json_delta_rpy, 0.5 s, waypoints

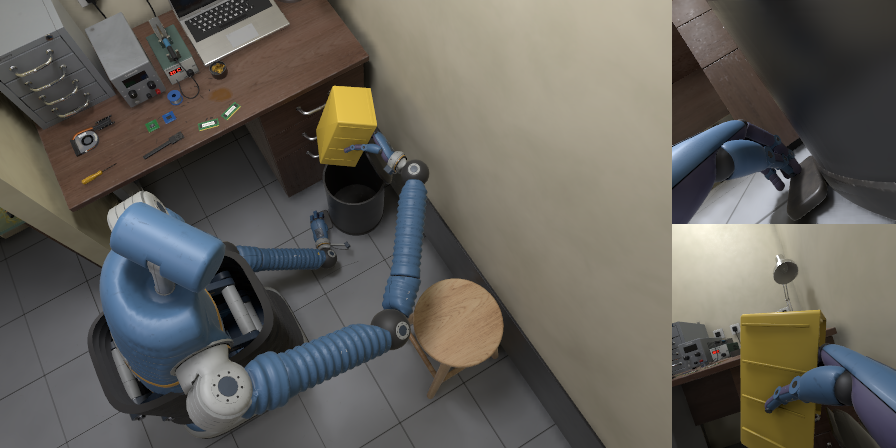R 707 280 699, -77 55 -32, 46 83 32, 0, tips 15 34 145, 23 51 144, 5 46 140, -10 41 136. L 591 376 22, 28 62 -74, -5 -75 -65, 0, tips 15 -51 141, 24 -47 142, 5 -52 143, -11 -42 137. Camera 339 -466 2155, 13 34 -93, 87 -49 -6

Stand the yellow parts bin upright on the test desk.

{"right": {"position": {"x": -22.2, "y": -12.7, "z": 51.0}, "rotation": {"roll": -8.2, "pitch": -19.6, "yaw": -0.3}, "thumb": {"thumb_x": -3.3, "thumb_y": 27.9, "thumb_z": -5.1}, "index": {"index_x": -3.5, "index_y": -17.2, "index_z": -8.1}, "middle": {"middle_x": 0.0, "middle_y": -3.9, "middle_z": -1.9}, "ring": {"ring_x": 0.5, "ring_y": -2.6, "ring_z": -1.3}}, "left": {"position": {"x": -0.7, "y": 1.5, "z": 10.9}, "rotation": {"roll": 0.2, "pitch": 0.0, "yaw": -0.1}, "thumb": {"thumb_x": 0.9, "thumb_y": 2.6, "thumb_z": 0.7}, "index": {"index_x": -1.4, "index_y": 3.8, "index_z": -1.9}, "middle": {"middle_x": 0.2, "middle_y": 7.2, "middle_z": -2.4}, "ring": {"ring_x": 0.0, "ring_y": 0.1, "ring_z": 0.0}}}
